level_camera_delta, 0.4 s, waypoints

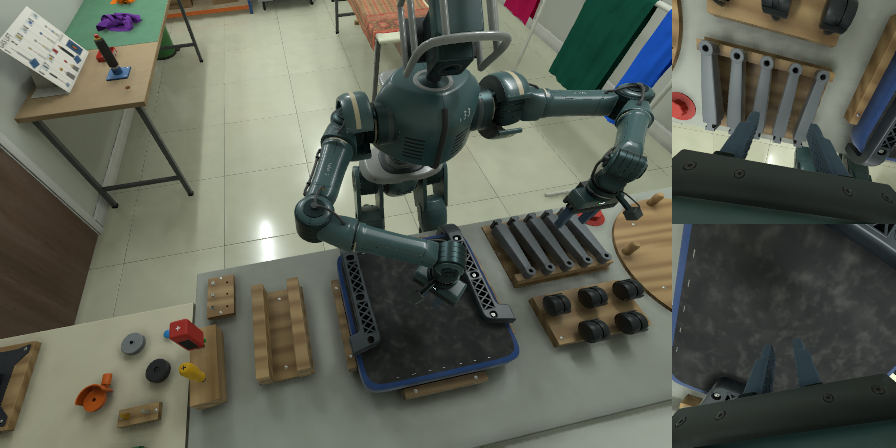R 221 819 335, 0 100 -1, -77 1 63, 24. L 618 747 523, 0 100 0, -98 0 -19, 60. Base. Camera 968, -2 82 58, 100 3 0

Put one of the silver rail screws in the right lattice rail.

R353502525500503501500 L500500500 B500500500
